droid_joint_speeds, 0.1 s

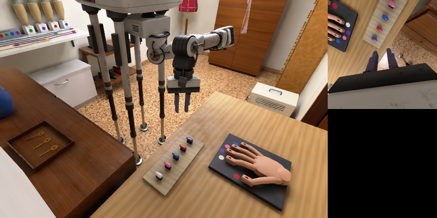R joints -27 109 75 112 75 88 -48, 632 -257 961, 15 -12 -98, -65 -76 0, 25. Torso joints 525. Base. Camera 926 -665 1353, -54 57 -62, 72 70 2

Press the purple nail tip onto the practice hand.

[0.07, -0.05, 0.43, -0.06, 0.42, -0.15, -1.35, 0.77, -0.002, 0.000, 0.000, 0.00]
